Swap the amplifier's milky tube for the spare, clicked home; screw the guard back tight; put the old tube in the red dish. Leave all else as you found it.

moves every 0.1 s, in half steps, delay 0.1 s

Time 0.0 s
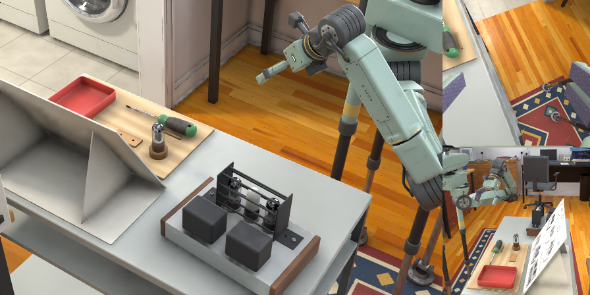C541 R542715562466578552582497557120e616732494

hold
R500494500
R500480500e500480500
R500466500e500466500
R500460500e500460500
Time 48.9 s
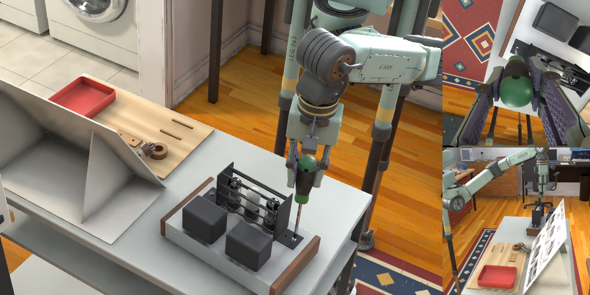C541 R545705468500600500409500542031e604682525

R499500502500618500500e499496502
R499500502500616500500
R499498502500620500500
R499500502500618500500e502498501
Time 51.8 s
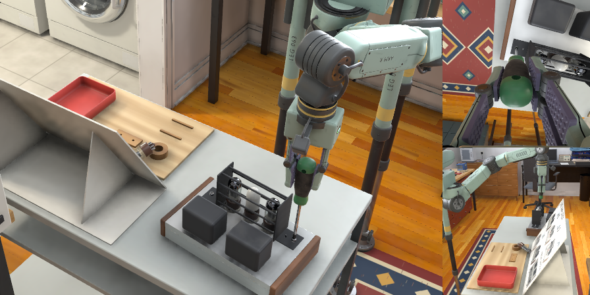C541 R545707468500600500400500507031e605673530

R503502500500380500500e503500500
R502502501498380499500e503500500
R502502501498384499500e501502498
R501502498500382500500e501502498
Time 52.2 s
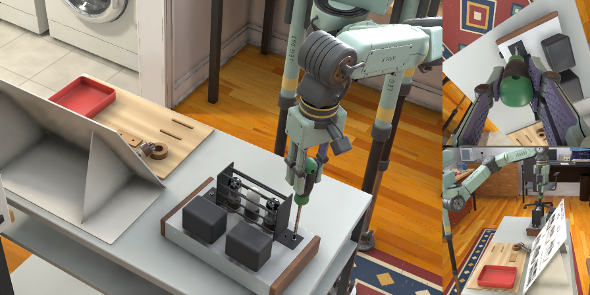C541 R545707468500600500423500436031e606673530

R500502500500380500500
R500502500498382499500e501502498
R499502502498384499500
R500502500500390500500
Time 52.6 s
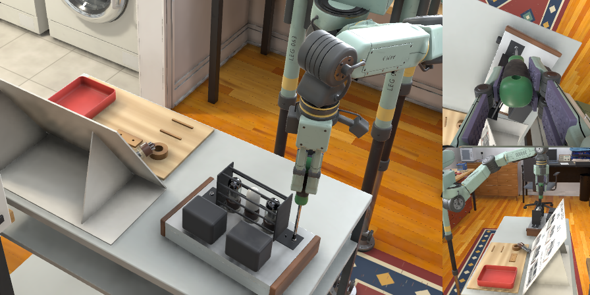C541 R546707468500600500502500400031e606673530

R500496500500432500500
R500490500498482499500
R500490500498546499500
R500494500498594499500
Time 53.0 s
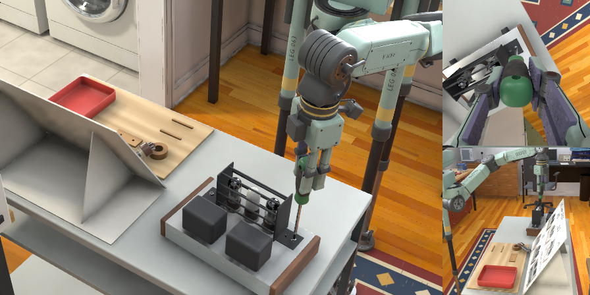C541 R546706468500600500537500407031e605671531

R500500497500614500500
R500502497500616500500
R500500497500618500500
R498500499501618498500
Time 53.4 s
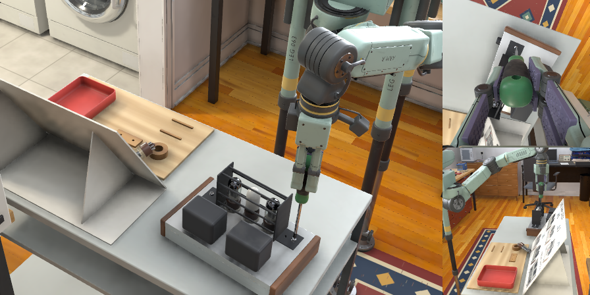C541 R546705468500600500445500417031e605676528

R498500499500616500500
R498500499500618500500
R500498500500618500500
R497500500500616500500
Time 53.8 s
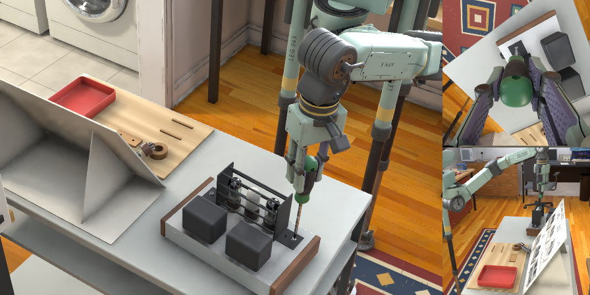C541 R545705468500600500401500490031e605680526

R497500500500616500500
R497500500500620500500
R499500502500616500500
R499500502500616500500e502494504
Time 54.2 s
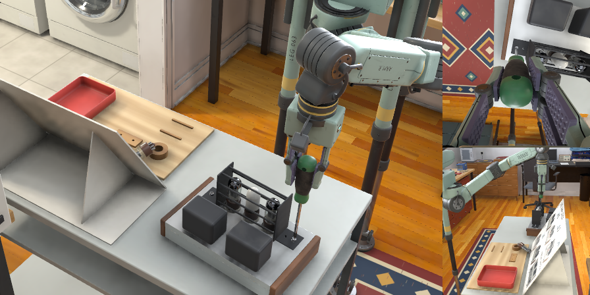C541 R545705468500600500421500561031e604683524

R499500502500618500500
R499498502500616500500
R499500502500618500500e503500503
R500500503500616500500e503492505
